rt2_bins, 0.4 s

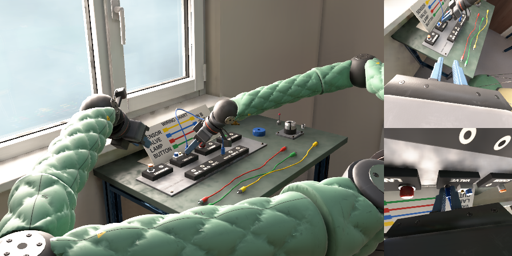R 910 24 48, 53 38 -76, -59 81 0, 13. L 681 345 235, 36 -68 -64, -89 -46 0, 24. Camera -236 844 666, 76 -55 -35, -59 -80 -2

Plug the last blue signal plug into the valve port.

0 128 128 131 128 128 128 255 128 128 128 128 128 128 200
